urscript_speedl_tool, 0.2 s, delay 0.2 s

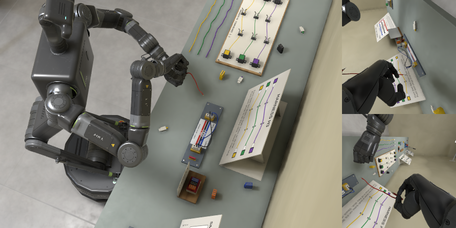R 13 1351 907, 74 65 -17, 22 0 98, 0, tips 18 38 107, 19 52 109, 6 45 62, -10 44 56, -22 42 51. L 2 1572 1036, 86 50 -4, 5 1 100, 9, tips 18 -30 106, 18 -64 108, 6 -44 74, -10 -40 66, -21 -39 60. Base. Camera 1724, -3 88 48, 100 4 0

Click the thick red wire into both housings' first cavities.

speedl(in_tool([0.000, 0.002, 0.001, 0.00, 0.00, 0.00]), a=5) # right
rq_move(255) # right
set_thumb([0.000, 0.000, 0.000]) # right
set_index([0.000, 0.000, 0.000]) # right
set_middle([0.000, 0.000, 0.000]) # right
set_ring([0.000, 0.000, 0.000]) # right
set_little([0.000, 0.000, 0.000]) # right
speedl(in_tool([0.039, -0.077, -0.026, -0.01, -0.08, 0.01]), a=5) # left
rq_move(227) # left
set_thumb([0.000, 0.007, 0.000]) # left
set_index([-0.001, -0.005, 0.001]) # left
set_middle([0.000, 0.000, 0.000]) # left
set_ring([0.000, 0.000, 0.000]) # left
set_little([0.000, 0.000, 0.000]) # left
set_base([0.000, 0.000, 0.00])
